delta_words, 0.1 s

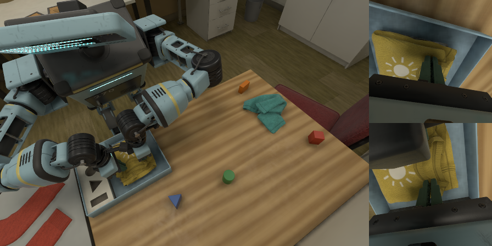R -274 650 250, 19 97 12, 51 0 -86, 5. L -202 651 293, -7 100 -4, 51 0 -86, 3. Base. Camera 1456, -5 83 56, 100 6 0

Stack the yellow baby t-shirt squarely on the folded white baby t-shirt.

R right 2 down 6 near 4 tipaway 0 open 3 L right 2 down 6 near 3 tipaway 0 open 3 B500500500
